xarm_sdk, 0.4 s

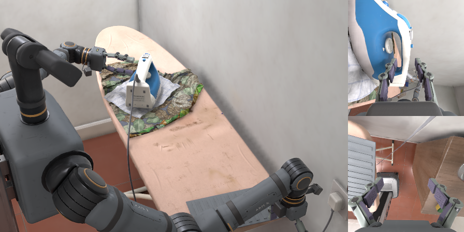R 598 -326 69, 0 0 -100, 0 -100 0, 106. L 535 536 127, 76 -64 -14, 11 -8 99, 46. Camera -171 -1077 1342, 37 67 -64, 87 -49 0
right.set_servo_cartesian([598.0, -326.0, 68.5, 179.8, 0.1, 0.0])
right.set_gripper_position(849)
left.set_servo_cartesian([535.1, 536.3, 127.4, 97.8, 0.7, 50.0])
left.set_gripper_position(373)

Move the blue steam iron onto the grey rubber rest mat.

right.set_servo_cartesian([598.7, -326.1, 68.1, 179.9, 0.1, 0.0])
left.set_servo_cartesian([586.8, 503.8, 118.0, 97.9, 0.8, 50.0])
